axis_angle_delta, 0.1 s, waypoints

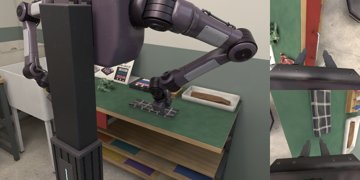R 355 -125 891, 59 3 -81, 81 4 59, 27. L 165 422 845, 58 4 -82, -82 -5 -58, 50. Base. Camera -546 -568 1404, 76 53 -38, 58 -81 2

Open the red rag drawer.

right position: 0.0 0.1 0.0; rotation: -0.82 0.29 -0.49 0.1
left position: 0.7 1.3 -1.9; rotation: -0.06 1.00 0.01 0.6; gripper: 4.2
base: 0.0 -0.1 0.0
